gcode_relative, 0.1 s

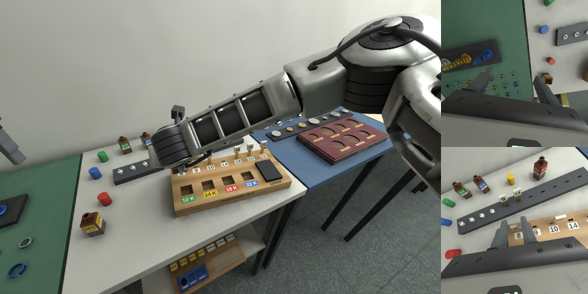R 499 101 908, 68 18 -71, 25 -97 0, 27. L 402 438 1002, 0 0 -100, 0 -100 0, 85. Base. Camera 126 -3 1240, 78 -3 -63, -4 -100 0

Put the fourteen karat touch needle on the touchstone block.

T1 G91 G1 X4.7 Y0.4 Z13.8 A0.1 B-0.1 C0.5 S27.1
